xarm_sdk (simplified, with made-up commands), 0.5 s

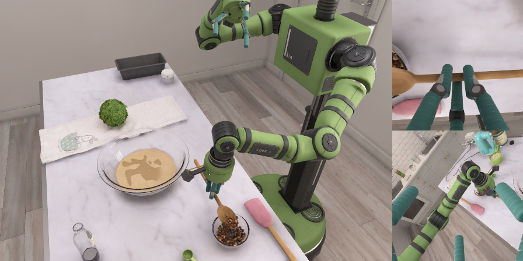R 436 75 454, 44 84 -32, 86 -49 -11, 102. L 589 284 67, 8 -8 -99, 47 -88 11, 17. Camera 855 798 794, -29 -71 -64, -92 38 0
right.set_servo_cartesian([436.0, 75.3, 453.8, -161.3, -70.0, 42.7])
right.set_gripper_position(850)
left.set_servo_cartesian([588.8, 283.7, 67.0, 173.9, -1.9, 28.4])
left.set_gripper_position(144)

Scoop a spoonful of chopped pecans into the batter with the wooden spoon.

right.set_servo_cartesian([435.8, 75.6, 453.8, -161.4, -70.0, 42.7])
left.set_servo_cartesian([588.8, 283.3, 68.0, 174.7, -2.5, 28.3])
left.set_gripper_position(11)
